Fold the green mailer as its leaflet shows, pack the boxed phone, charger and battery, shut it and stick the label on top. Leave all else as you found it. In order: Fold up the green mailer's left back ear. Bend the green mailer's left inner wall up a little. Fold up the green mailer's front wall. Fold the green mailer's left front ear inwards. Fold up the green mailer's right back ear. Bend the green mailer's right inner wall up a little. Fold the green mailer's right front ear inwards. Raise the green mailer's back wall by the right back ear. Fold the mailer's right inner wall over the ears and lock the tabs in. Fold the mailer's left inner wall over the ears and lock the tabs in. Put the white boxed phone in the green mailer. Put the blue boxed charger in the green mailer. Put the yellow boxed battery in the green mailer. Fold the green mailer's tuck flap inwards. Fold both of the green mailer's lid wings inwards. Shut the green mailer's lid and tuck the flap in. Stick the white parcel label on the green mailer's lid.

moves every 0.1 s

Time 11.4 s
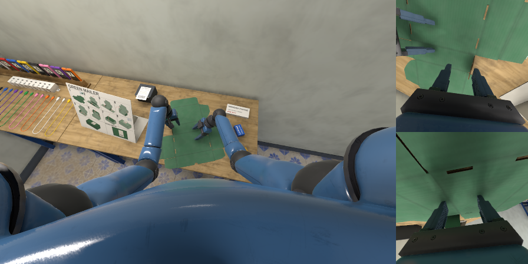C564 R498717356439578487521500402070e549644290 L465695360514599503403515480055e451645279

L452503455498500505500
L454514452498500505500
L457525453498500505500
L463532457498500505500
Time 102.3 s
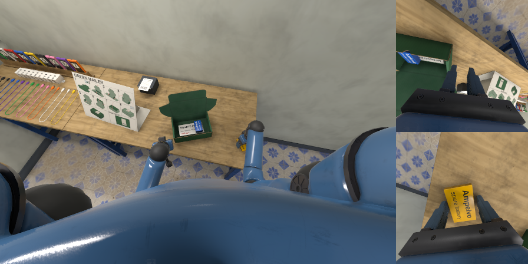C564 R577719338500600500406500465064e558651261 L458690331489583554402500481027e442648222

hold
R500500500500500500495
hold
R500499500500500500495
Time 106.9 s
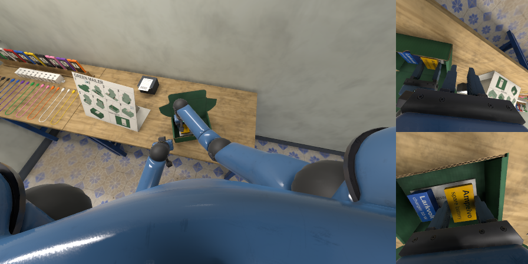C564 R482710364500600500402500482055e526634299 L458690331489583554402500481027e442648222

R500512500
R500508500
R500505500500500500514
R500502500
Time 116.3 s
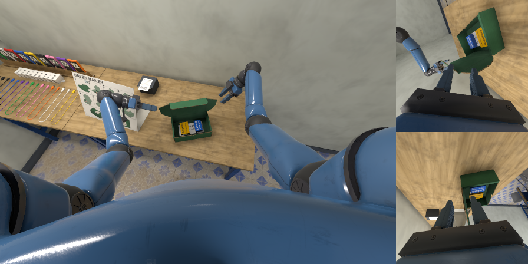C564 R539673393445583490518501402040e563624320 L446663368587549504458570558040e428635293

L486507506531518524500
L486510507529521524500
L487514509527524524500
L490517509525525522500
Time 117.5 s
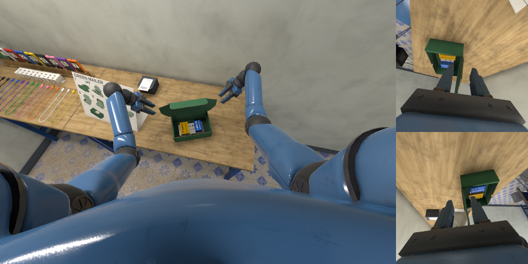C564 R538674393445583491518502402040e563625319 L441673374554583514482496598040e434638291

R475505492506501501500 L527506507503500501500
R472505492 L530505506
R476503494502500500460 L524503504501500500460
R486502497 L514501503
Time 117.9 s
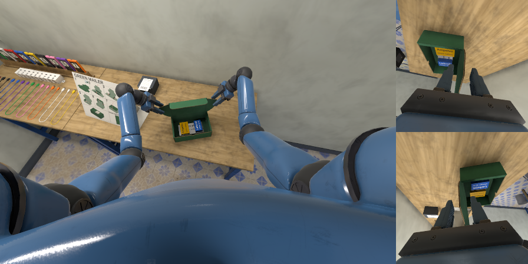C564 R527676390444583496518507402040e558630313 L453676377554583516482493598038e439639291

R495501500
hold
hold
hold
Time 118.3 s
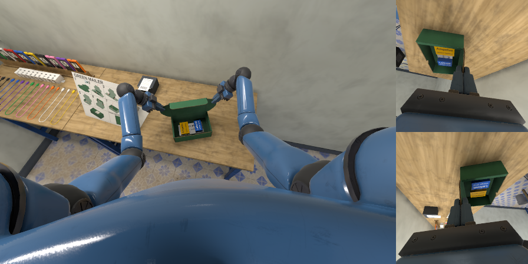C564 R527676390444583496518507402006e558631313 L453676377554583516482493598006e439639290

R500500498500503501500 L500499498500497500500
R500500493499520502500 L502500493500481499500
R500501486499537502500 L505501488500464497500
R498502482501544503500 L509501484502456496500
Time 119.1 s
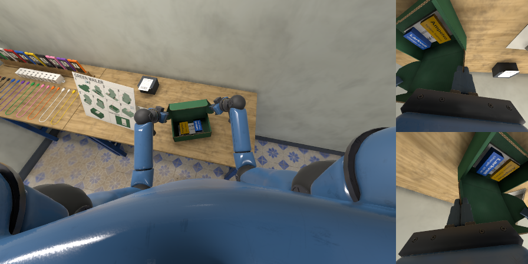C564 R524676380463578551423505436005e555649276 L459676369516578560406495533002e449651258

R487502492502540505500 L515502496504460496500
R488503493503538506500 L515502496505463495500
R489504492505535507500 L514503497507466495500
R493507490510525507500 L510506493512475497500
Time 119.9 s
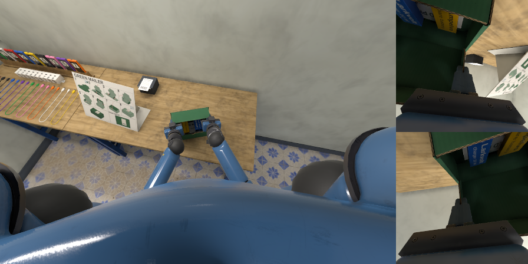C564 R519684370489544589401497489002e560651248 L467684360480544588403503476002e446651238

R504513490515498502500 L500513489515502504500
R503511495511499501500 L500511494511501502500
R503510497510500501500 L499510496509501502500
R502509496509500501500 L499509495508501502500
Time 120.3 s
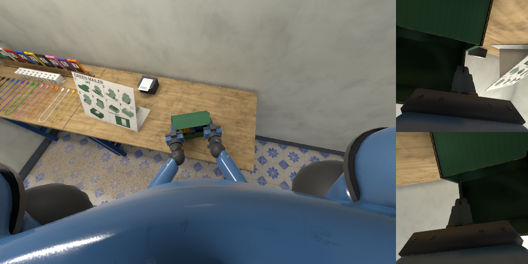C564 R520688367485527595401497486002e563650242 L467688357480527594402502479002e443650233

R502507495508500501500 L499507495508500502500
R502505495507500501500 L500505495507500501500
R501503497
L499501499501500500500
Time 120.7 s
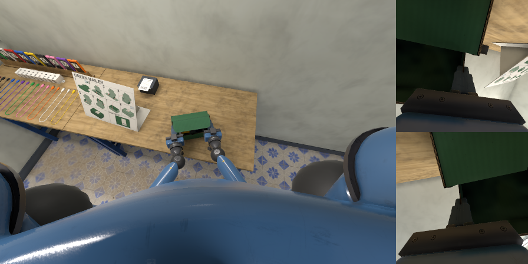C564 R521690365485519597401497485002e563650242 L467690356481519596402502480002e442650234

R500500501500500500500
hold
hold
R501499500500501500514
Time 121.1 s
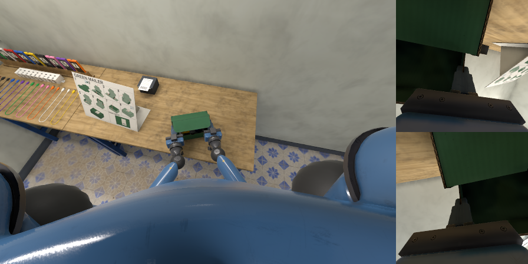C564 R521690365484519597401498484002e563650242 L467690356481519596402502480002e442650234

hold
hold
hold
hold
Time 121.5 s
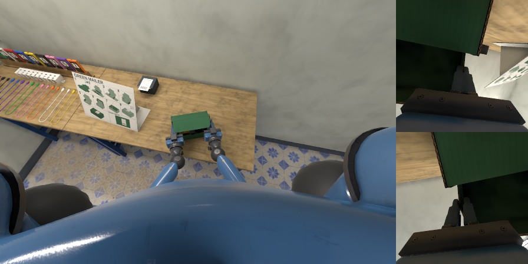C564 R521690365485519597401498485016e563650242 L467690356481519596402502480002e442650234

hold
R499499498
R500498492
R502497485
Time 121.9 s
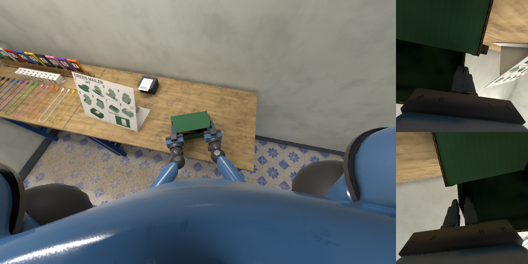C564 R521690363485519597401498485016e564650241 L467690356481519596402502480002e443650234

R503496480
R511494478500502500500
R532488482500509501500
R545482490498515502484
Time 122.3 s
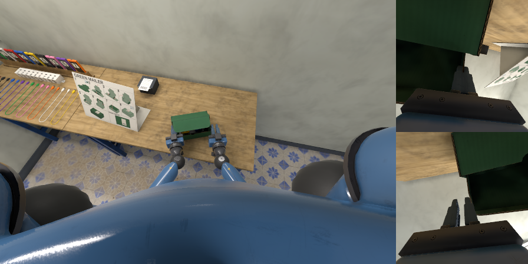C564 R531686355494520598400497494016e569648232 L467690356481519596402502480002e442650234

R536482500494517503500
R522484507491516504500
R515484510489515505500
R510486511487513506500
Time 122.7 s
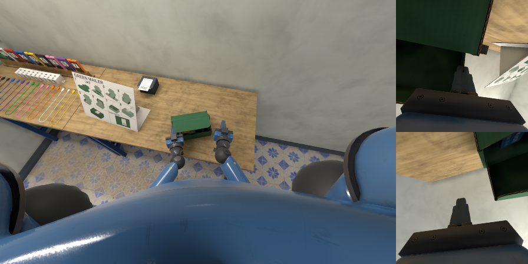C564 R541678358514534593402491519000e569648232 L467690356481520596402502480002e442650234

R499490515483508508500
R489491519479502510500
R483492520477497511500
R480495519476490511500
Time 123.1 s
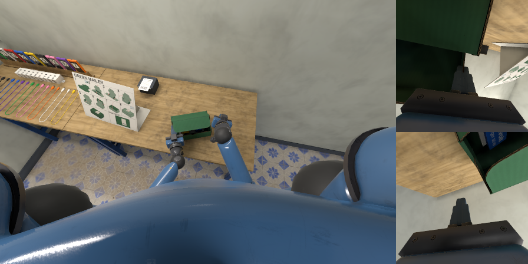C564 R536675366508563577404484523000e561651245 L467690356481520596402502480002e443650234

R478497518476484512500
R476498517477477512500
R475499516479472512500
R475501515481469513500
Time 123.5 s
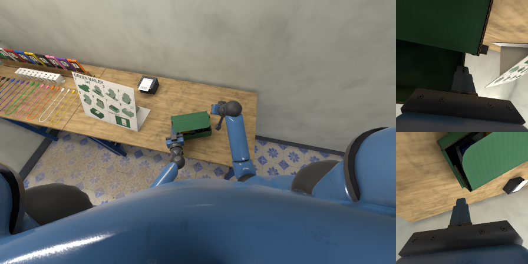C564 R526674373472583548405470496000e555651267 L467690356481520596402502480002e442650234

R475503514482469514500
R472507513484475511500
R470511511487482507500
R478513504492490503500
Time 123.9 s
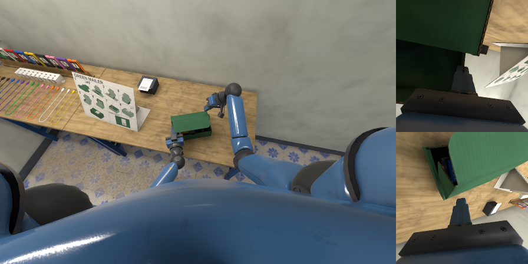C564 R514678379448584515416453473000e553644290 L467690355481519596402502480002e442650233

R489511497
R495511495
R497510495
R499507497
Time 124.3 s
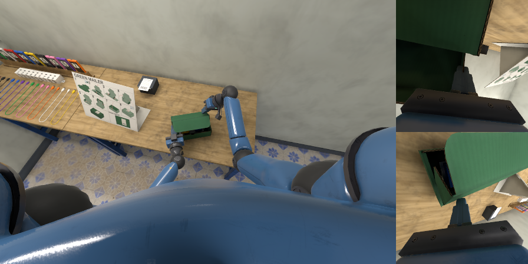C564 R511683377448584514416453473000e552644291 L467690356481519596402502480002e443650234

hold
hold
L500499500500500499514
hold
L500500500501500500500
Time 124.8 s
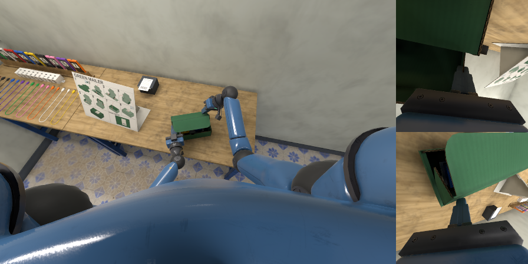C564 R511683377448584514416453473000e552644290 L467690356481520596402502480002e443650234

hold
hold
hold
L501499497
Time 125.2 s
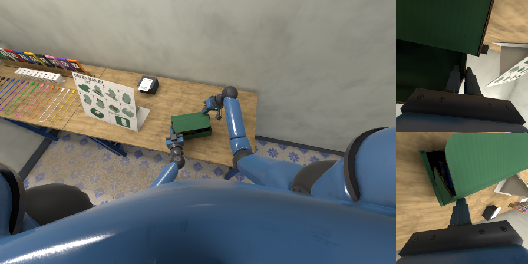C564 R511683377448584514416453473000e552644290 L467690356481519596402502480016e443650234

L502498491
L503496484
L504495479
R500501499 L498494477496500499484
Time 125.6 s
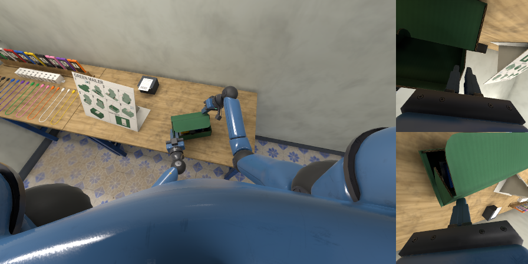C564 R511683377448584514416453473000e552644290 L468688348481520596402502480016e439650230

R500502498 L484492477487500498500
R500503498 L476489478481500497500
R500503497 L493487479478501496500
R501504497 L517489480475501496500
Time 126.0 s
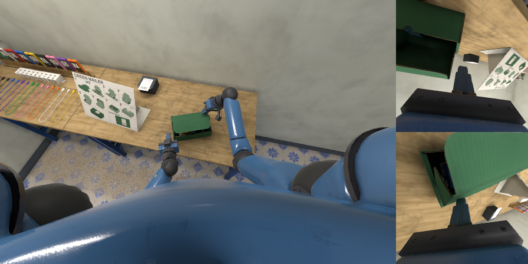C564 R512684376448584514416453473000e552645290 L464683338483548586402502480000e434646219

R501504498 L534492484472502496500
R501505498 L545495491468502495500
R501504498 L547498500469502495500
R501503499 L539501511475501496500
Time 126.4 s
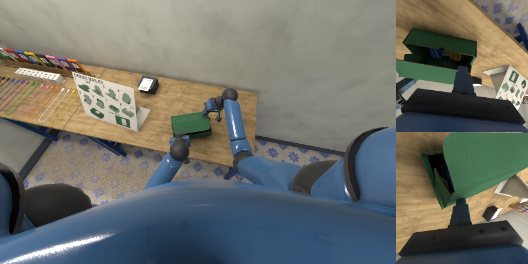C564 R512684375448584514416453473000e552645289 L482681336490581558402500483000e441650235

L525506517484500498500
R500503499 L510514517492500499500
L500519514
R500502499 L498516511
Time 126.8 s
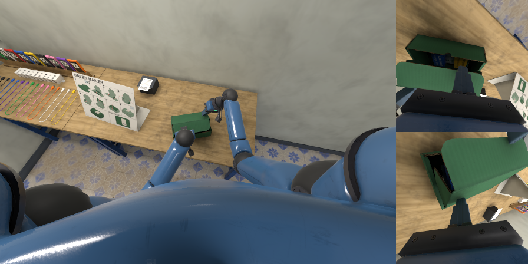C564 R512685375448584514416453473000e552645288 L486688342491587549402500483000e449652246

L498511511
L498509512
L498508512
R500502499 L498506510
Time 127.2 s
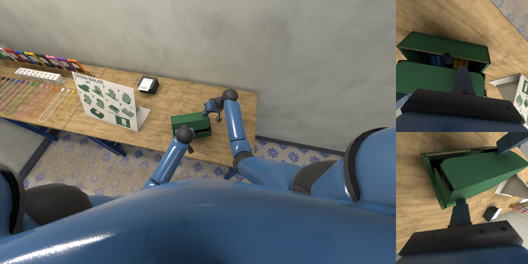C564 R512685375448584514416453473000e552645288 L485692347491587549402500482000e451651249

R501504498 L499507507
R501507496 L500509502
R501509494 L500510499
R501510494 L500510497
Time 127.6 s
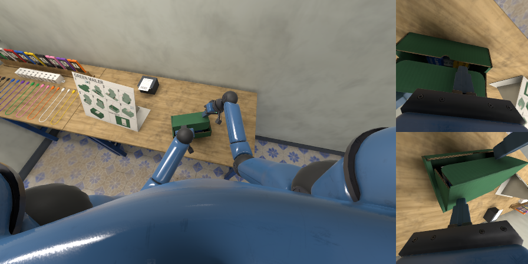C564 R512688373448584514416453473000e553646287 L485695348491587549402500482000e451651250

R501511495 L501510496
R501512495 L501509496
R501510497 L501507497
L500504499
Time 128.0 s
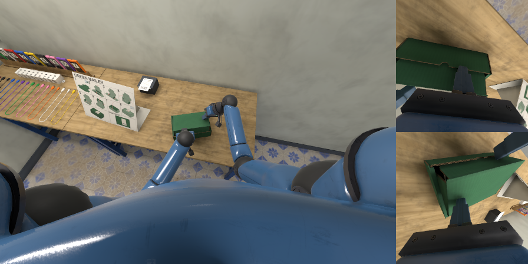C564 R512692372448584514416453473000e553647285 L485699346491587549402500483000e450651248

R500502500
hold
hold
R500504499
R501508498 L499499499
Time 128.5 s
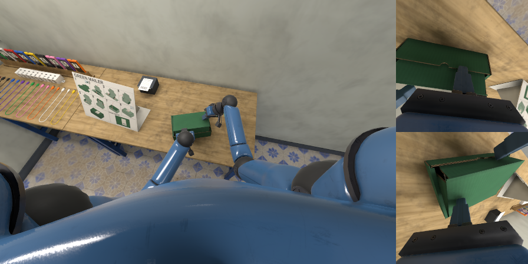C564 R512692371448584514416453473000e553647284 L485699346491587549402500482000e450651248

R501511498 L496493489
R501512498 L490486478
R500511499 L477479473
R500509499 L467476474
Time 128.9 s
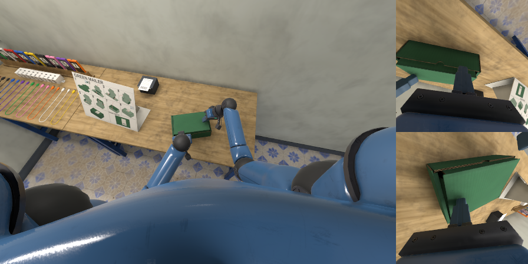C564 R512697370448584514416453473000e553647283 L480693338491587549402500483000e446651240

R500507500 L476484484
R500508500 L491495495
R500508500
R500507501
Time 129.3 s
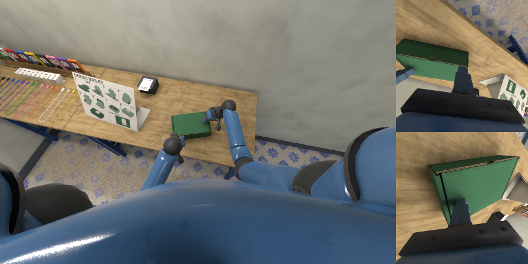C564 R513700370448584514416453473000e553647283 L473689333491587549402500483000e443651234

hold
hold
hold
hold
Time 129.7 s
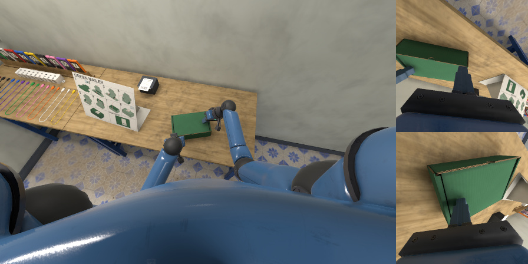C564 R513700370448584514416453473000e553647283 L473689334491587549402500482000e443651234

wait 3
L500500501
hold
hold
L500500501
hold
R500501500 L500503501
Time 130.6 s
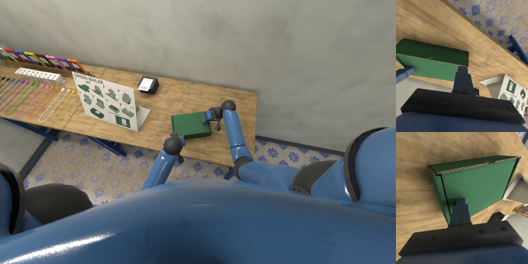C564 R512700370448584514416453473000e553647283 L473689334491587549402500482000e444651235

R500495500 L500519505500502500500
R501487501 L500535509500503500500
R506475502 L501541509
R511465502 L503538509
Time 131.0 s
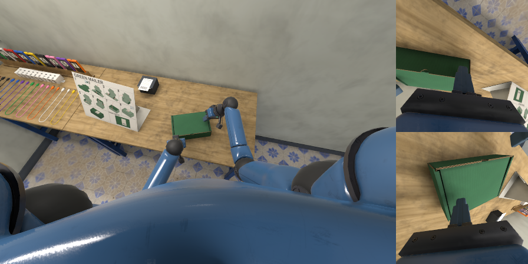C564 R514692370448585514416453473000e554647283 L474704337492587549401500485000e445651235

R515463502 L502527512
R516466502 L499516515
R514475502 L495507519500502500500
R510484502 L491502522500505500500
